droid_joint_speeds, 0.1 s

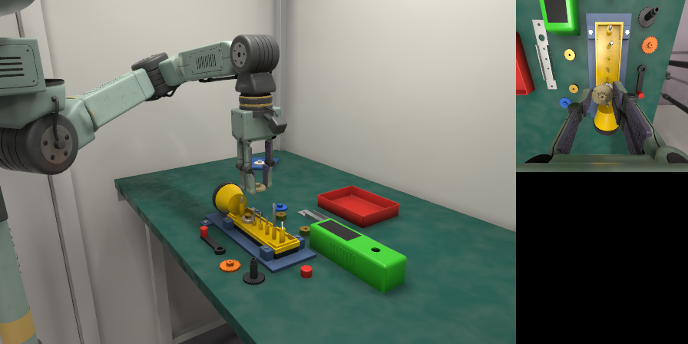R joints -20 103 75 119 71 96 7, 529 -268 117, 1 0 -100, -95 30 -1, 34. Torso joints 600. Base. Camera -29 -739 376, 73 61 -31, 64 -77 -2

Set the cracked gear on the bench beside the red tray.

[-0.07, -0.15, 0.23, -0.45, 0.29, -0.01, 0.58, 0.79, 0.001, 0.000, 0.000, 0.00]
